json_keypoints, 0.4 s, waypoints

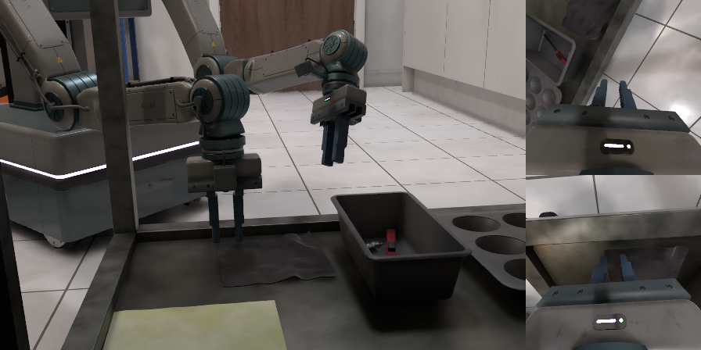R 690 -192 22, 6 -5 -100, 69 73 0, 23. L 719 57 95, 21 -49 -85, -88 29 -38, 22. Camera 1285 -788 354, -63 73 -27, 76 65 -3
{"right": {"points": [683.3, -185.5, 141.5, 675.5, -207.6, 21.8, 705.2, -176.0, 21.9]}, "left": {"points": [693.4, 115.9, 196.7, 700.2, 63.5, 87.0, 737.0, 51.5, 103.0]}}

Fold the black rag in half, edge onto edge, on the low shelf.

{"right": {"points": [682.9, -185.8, 132.2, 675.1, -207.9, 12.5, 704.9, -176.3, 12.6]}, "left": {"points": [696.6, 93.2, 167.0, 704.0, 30.9, 62.6, 744.5, 31.7, 73.4]}}
